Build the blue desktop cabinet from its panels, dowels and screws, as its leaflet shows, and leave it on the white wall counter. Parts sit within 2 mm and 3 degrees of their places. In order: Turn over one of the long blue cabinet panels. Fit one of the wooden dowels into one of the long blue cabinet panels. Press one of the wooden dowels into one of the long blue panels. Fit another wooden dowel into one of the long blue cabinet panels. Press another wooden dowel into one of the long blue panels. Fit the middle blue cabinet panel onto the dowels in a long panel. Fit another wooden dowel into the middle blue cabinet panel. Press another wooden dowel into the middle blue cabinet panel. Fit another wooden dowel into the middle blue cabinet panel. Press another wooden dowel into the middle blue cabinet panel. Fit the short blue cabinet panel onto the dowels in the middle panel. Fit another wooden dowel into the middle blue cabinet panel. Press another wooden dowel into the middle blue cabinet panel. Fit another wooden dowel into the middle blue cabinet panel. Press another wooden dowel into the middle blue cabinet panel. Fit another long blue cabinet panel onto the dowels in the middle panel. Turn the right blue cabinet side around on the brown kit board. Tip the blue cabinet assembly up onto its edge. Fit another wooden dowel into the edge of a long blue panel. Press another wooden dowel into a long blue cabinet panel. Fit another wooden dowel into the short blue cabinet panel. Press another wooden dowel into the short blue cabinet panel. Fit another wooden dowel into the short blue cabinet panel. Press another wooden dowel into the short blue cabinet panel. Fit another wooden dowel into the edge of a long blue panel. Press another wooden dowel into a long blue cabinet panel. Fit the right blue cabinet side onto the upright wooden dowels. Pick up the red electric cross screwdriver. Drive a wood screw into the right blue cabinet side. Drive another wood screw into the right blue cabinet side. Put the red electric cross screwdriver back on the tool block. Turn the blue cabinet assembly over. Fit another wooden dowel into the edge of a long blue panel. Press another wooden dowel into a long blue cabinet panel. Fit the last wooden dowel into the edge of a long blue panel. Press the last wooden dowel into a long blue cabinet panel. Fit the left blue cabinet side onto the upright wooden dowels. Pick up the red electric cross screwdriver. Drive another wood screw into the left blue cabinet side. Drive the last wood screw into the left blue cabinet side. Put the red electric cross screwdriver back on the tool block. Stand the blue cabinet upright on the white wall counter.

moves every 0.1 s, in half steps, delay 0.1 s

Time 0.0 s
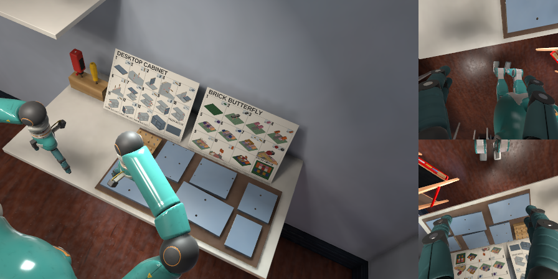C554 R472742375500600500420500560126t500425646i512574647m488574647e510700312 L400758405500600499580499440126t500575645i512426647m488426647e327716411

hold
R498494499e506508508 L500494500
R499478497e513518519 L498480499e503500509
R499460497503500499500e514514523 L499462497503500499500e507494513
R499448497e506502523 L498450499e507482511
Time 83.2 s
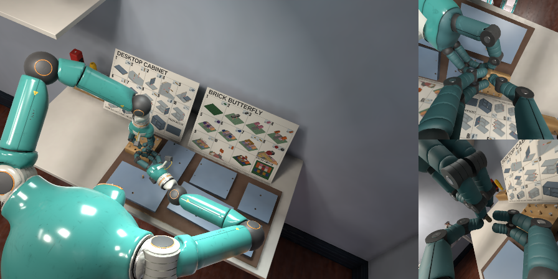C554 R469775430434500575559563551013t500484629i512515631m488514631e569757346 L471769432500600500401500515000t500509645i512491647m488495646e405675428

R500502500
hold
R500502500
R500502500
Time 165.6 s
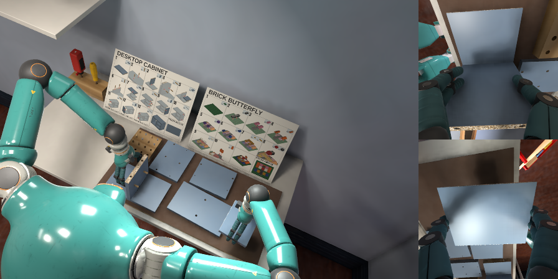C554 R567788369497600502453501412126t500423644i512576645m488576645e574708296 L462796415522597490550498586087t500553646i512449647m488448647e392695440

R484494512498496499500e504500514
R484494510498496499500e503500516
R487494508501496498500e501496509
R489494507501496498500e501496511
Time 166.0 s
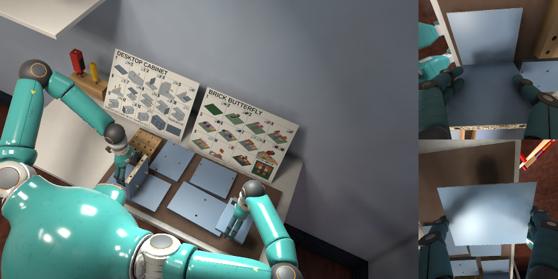C554 R563787372498600501456500410126t500423644i512576645m488576645e575708300 L462795416522597490550498586088t500553646i512449647m488448647e392695440

R490496505e501498511
R492494506498498499500e501496511
R492496504498496499500
R494494505
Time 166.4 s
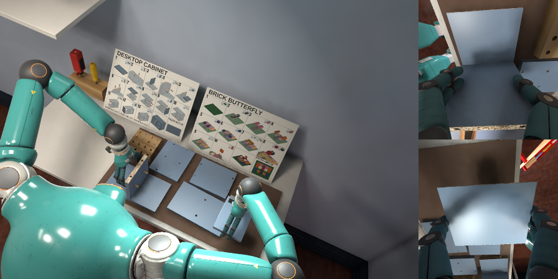C554 R562786373498600500458499409126t500423644i512576645m488576645e576708302 L462796415522597490550498586088t500553646i512449647m488448647e392695440

R495496503501498498500
Lt500500499
R497498501
hold
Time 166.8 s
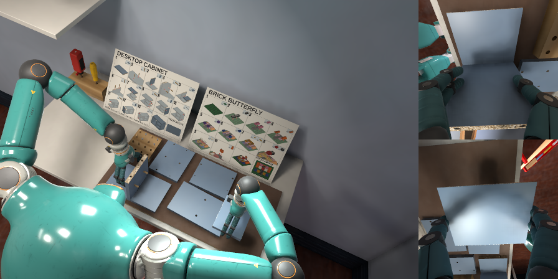C554 R561785373499600500459500409126t500423644i512576645m488576645e576708302 L462796415522597490550498586088t500553645i512449647m488448647e392695440

R500498500
hold
Lt500500501
R497500501
R479502508
R454504519e504506533
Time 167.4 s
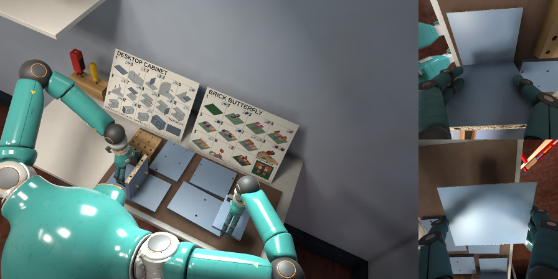C554 R560785374499600500459500409126t500423644i512576645m488576645e576708302 L462796415522597490550498586088t500553646i512449647m488448647e392695440

R425506533e511510560
R403506543
R392510544t500533507i500478506m500477507
R392504546
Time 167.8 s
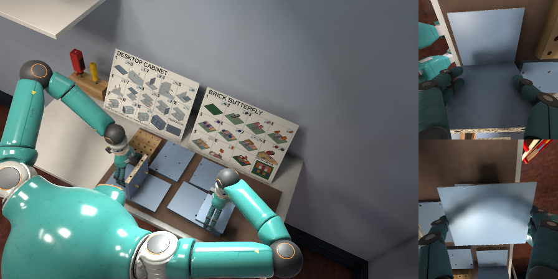C554 R543787381500600500459500409126t500423644i512576645m488576645e578711315 L462796415522597490550498586088t500553646i512449647m488448647e392696441

R390510545
R392510546e477526621
R392510546e465522621
R392508546500502500500e455522618
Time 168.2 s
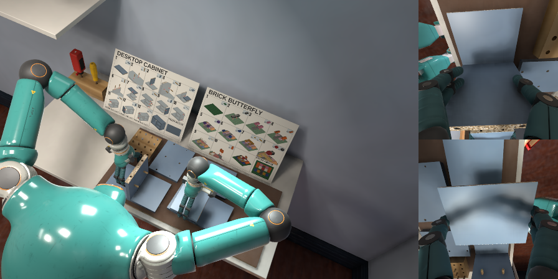C554 R519789391500600500459500409126t500424644i512577645m488577645e576717340 L462795416522597490550498586088t500553646i512449647m488448647e392695441

R397510541e448522607
R409510537e446518592
R430516529e454518567 Lt500500499
R450524520e467522546
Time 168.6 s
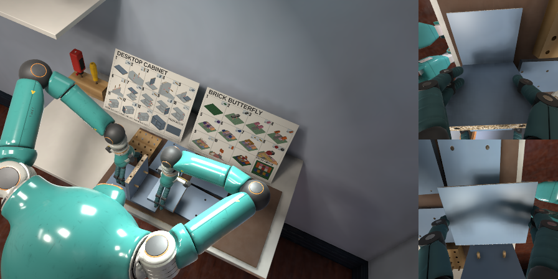C554 R497792400501600499459500409126t500424644i512577645m488577645e562722367 L462796416522597490550498586088t500553646i512449647m488448647e392695440

R471520514e479516527
R483516507e490512514
R491508503e496506505 Lt500500501
Re499502502
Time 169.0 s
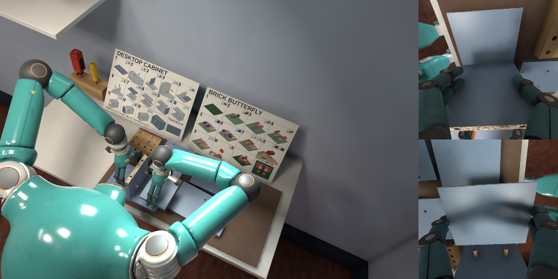C554 R492796402501600500459500409126t500424644i512577645m488577645e559725371 L462795416522597490550498586088t500553645i512449647m488448647e392695440

R500502500
R500500500
hold
hold
hold
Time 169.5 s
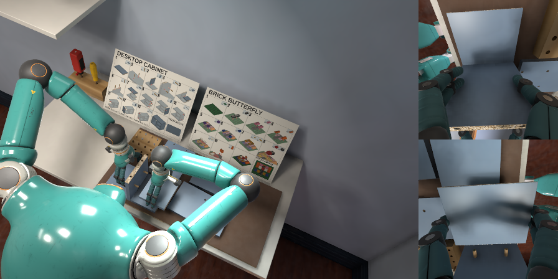C554 R492796402501600500459500409126t500424644i512577645m488577645e559725372 L462796415522597490550498586088t500553646i512449647m488448647e392695440

R494498505
R489498509
R482496511502498501500
R478496510
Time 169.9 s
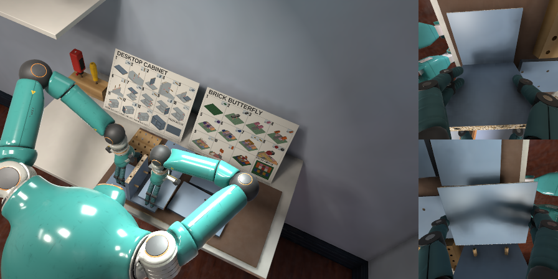C554 R491796403501600500459500409126t500424644i512577645m488577645e558726373 L462796415522597490550498586088t500553646i512449647m488448647e392695440

R482498509 Lt500501499
R490498505
R495498503
R495498503 L503500499
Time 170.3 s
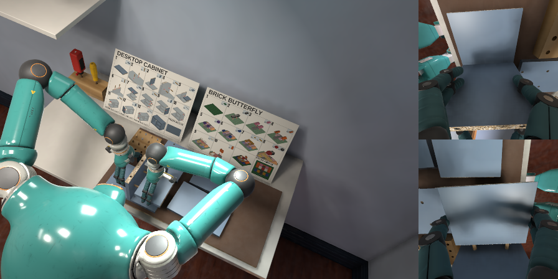C554 R487796405500600500459500409126t500424644i512577645m488577645e555726375 L462796415522597490550498586088t500553645i512449647m488448647e392695440

R492500504 L505500497
R492500504 L507500498
R491498503 L509500497
R490498505 L512498495t500500501
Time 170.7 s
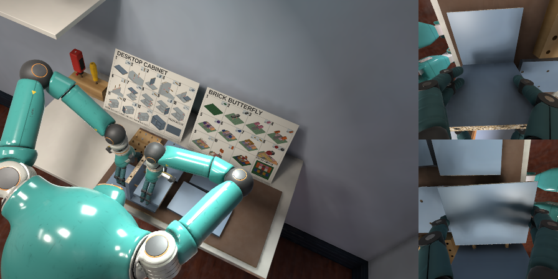C554 R486796405501600500459500409126t500424644i512577645m488577645e554726376 L463796415521597490550498587088t500553645i512449647m488448647e392695440

R490498505
hold
L510500495
hold
hold
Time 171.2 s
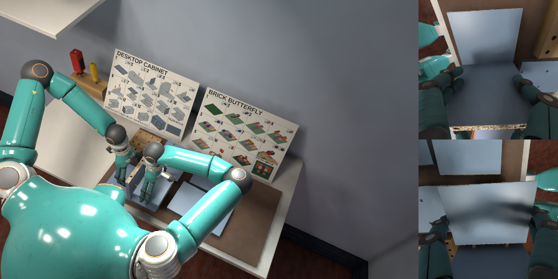C554 R486796406501600500459500409126t500424644i512577645m488577645e554726377 L463796415521597491550498587088t500553646i512449647m488448647e393695440

R490498505 L513500493
R487498507 L515500492
R485498508
R485498508t500531507i500476507m500475507 L518500491
R485498508t500529507i500474508m500473508
